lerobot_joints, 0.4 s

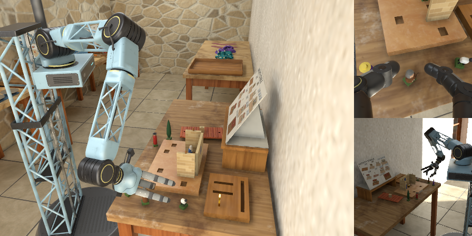R joints 43 77 -38 88 77 86 -85, 432 -494 112, 44 58 -69, 81 -58 4, 40, tips 0 -34 176, 30 125 157, 0 29 178, -30 125 157. Torso joints 747. Camera 485 -1308 789, 9 89 -45, 99 -11 -2
{"j1.pos": 42.9, "j2.pos": 77.4, "j3.pos": -38.1, "j4.pos": 88.5, "j5.pos": 77.5, "j6.pos": 86.5, "j7.pos": -85.0, "grip.pos": 27, "thumb_x.pos": 0.0, "thumb_y.pos": -34.3, "thumb_z.pos": 175.7, "index_x.pos": 30.3, "index_y.pos": 125.2, "index_z.pos": 156.6, "middle_x.pos": 0.0, "middle_y.pos": 29.4, "middle_z.pos": 178.0, "ring_x.pos": -30.3, "ring_y.pos": 124.5, "ring_z.pos": 156.8, "t1.pos": 747.4}

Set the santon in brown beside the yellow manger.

{"j1.pos": 43.5, "j2.pos": 81.7, "j3.pos": -37.4, "j4.pos": 85.3, "j5.pos": 79.3, "j6.pos": 85.7, "j7.pos": -85.8, "grip.pos": 26, "thumb_x.pos": 0.0, "thumb_y.pos": -32.9, "thumb_z.pos": 175.9, "index_x.pos": 30.3, "index_y.pos": 124.6, "index_z.pos": 157.4, "middle_x.pos": 0.0, "middle_y.pos": 31.0, "middle_z.pos": 178.1, "ring_x.pos": -30.3, "ring_y.pos": 124.7, "ring_z.pos": 156.6, "t1.pos": 747.2}
